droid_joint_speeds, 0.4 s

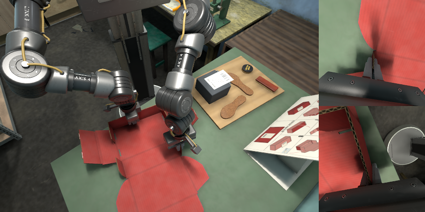R joints 74 15 -116 98 -62 -19 79, 424 -124 15, 0 0 -100, -100 -3 0, 5. L joints 76 -15 -128 33 -56 15 -29, 622 19 36, 9 0 -100, 4 -100 0, 2. Torso joints 838. Base. Camera 832 -104 727, -52 14 -84, 34 94 -5

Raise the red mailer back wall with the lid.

[0.00, 0.01, 0.00, 0.00, 0.00, 0.00, 0.00, 0.94, 0.07, 0.38, 0.34, 1.21, 0.05, -1.41, 0.48, 1.00, 0.000, 0.000, 0.000, 0.000]
